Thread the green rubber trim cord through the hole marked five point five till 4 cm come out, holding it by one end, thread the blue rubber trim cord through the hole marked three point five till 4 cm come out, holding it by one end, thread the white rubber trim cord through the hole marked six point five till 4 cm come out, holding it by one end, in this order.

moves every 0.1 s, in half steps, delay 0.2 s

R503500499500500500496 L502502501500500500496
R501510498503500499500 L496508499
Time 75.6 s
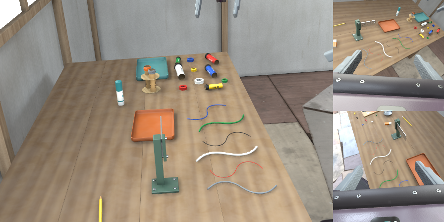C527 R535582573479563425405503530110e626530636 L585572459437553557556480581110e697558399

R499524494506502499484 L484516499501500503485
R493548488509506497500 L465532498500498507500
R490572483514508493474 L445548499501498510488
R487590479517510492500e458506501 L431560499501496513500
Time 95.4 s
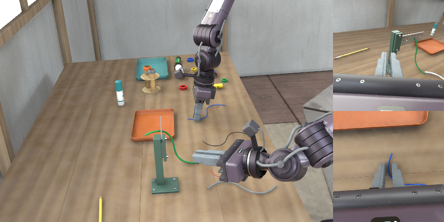C527 R516670567479598499497500600013e561545606 L510636457416517551552500586007e632579441

R501502498500500500497
hold
R503502499500500500497
hold
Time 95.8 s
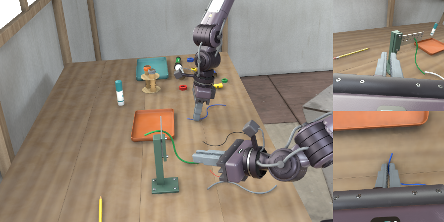C527 R516670567480598499497500600004e561545606 L510636457416517551552500586007e632579441

hold
hold
R502486497501500503500
R501468491501500503508
R500440486501500503500
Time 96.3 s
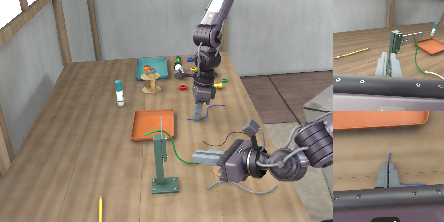C527 R516669567480598499497500600001e561545606 L510636457416517551552500586007e632579441

R501418481499500504500
R500406478499500504500
R502402475499500504500
R501406469499500504500
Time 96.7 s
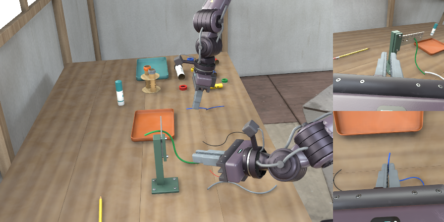C527 R516654564477597499496500600002e565541611 L510636457416517551552500586007e632579441

R500414461501500506500
R499430448501502506500
R497444436500502507500
R496460420501500510500e458496455
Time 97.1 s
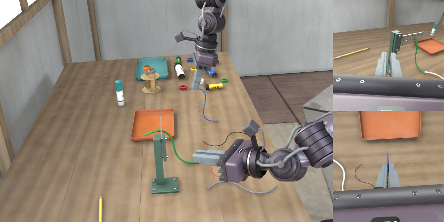C527 R515634556473596499497500600002e569537616 L510636457416517551552500586007e632579441

R496476408501500510500e446494440
R496484401499500512500
R497490397499500512500
R497492394501500513500
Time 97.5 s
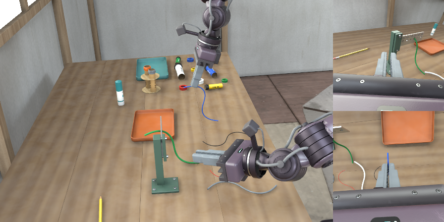C527 R514626538466594499497500600002e560536606 L510636457416517551552500586007e632579441

R497492394501500513500
R498494395499500512500
R498492395499500512500
R497492397498500513500
